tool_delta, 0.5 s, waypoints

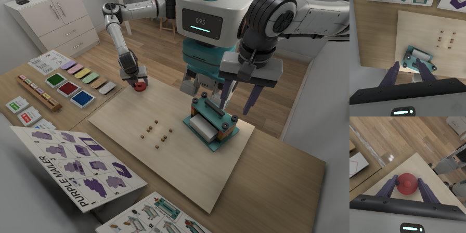R -242 645 715, -5 91 42, 99 0 11, 72. L 162 391 314, 0 100 0, -94 0 35, 60. Base. Camera 681, -4 81 59, 100 5 0

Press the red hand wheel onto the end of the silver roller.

R494532459490485493490 L500500500
